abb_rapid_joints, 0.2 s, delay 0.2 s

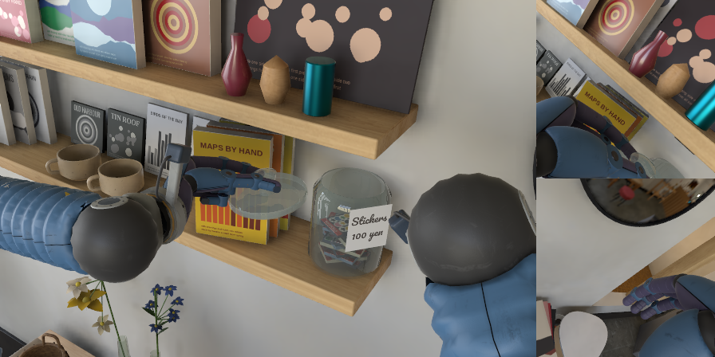R joints 158 15 -65 81 -91 116 -113, 630 54 127, 0 0 -100, 100 0 0, 116, tips 15 -27 139, 23 111 142, 6 111 142, -11 111 137. L joints 55 139 35 123 82 -99 162, 458 385 205, 96 22 -17, 22 -98 0, 16, tips 16 -18 145, 15 -59 142, 6 -38 67, -10 -36 57. Torso joints 27. Camera 311 -242 551, 21 86 -47, 97 -22 4
T_ROB_R: MoveAbsJ [158.1,14.6,-65.4,81.1,-91.2,115.5,-113.2], vmax, fine, tool0;
T_ROB_R: g_MoveTo 116.2;
T_ROB_R: Set_thumb [15.0,-27.0,138.7];
T_ROB_R: Set_index [23.0,110.7,142.2];
T_ROB_R: Set_middle [6.1,111.0,142.1];
T_ROB_R: Set_ring [-10.6,111.5,137.5];
T_ROB_L: MoveAbsJ [54.6,139.0,34.6,123.2,82.3,-98.9,162.5], vmax, fine, tool0;
T_ROB_L: g_MoveTo 15.6;
T_ROB_L: Set_thumb [15.8,-17.8,145.1];
T_ROB_L: Set_index [14.8,-59.1,142.0];
T_ROB_L: Set_middle [6.3,-37.7,67.3];
T_ROB_L: Set_ring [-9.6,-36.2,57.3];
Set_torso [27.0];

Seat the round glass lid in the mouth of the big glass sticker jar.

T_ROB_L: MoveAbsJ [52.9,138.6,36.4,122.7,81.5,-99.7,162.8], vmax, fine, tool0;
T_ROB_L: g_MoveTo 1.1;
T_ROB_L: Set_thumb [16.7,-35.2,145.3];
T_ROB_L: Set_index [17.6,-38.2,133.0];
T_ROB_L: Set_middle [7.2,-37.2,66.9];
T_ROB_L: Set_ring [-9.6,-36.2,57.2];
